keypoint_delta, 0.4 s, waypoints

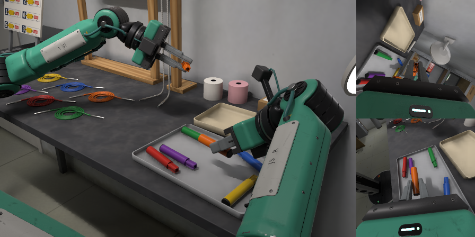R 83 355 588, -57 62 53, 74 10 67, 18. L 16 260 818, 87 44 -23, 47 -88 7, 12. Camera 435, 0 45 89, 100 1 0

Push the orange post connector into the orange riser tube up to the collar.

R462436547528485546507491509 L500500500495510499506490501
